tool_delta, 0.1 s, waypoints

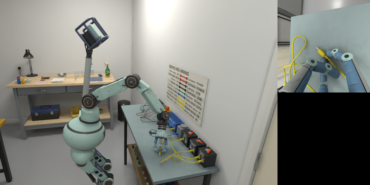R 172 777 1032, -11 80 -59, 15 60 79, 25, tips 0 28 103, 15 8 146, -15 8 146. Base. Camera 795, 1 32 95, 100 -3 0

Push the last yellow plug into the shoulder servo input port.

R500501502500500500501t500500500i502503503m501504502 B500500500
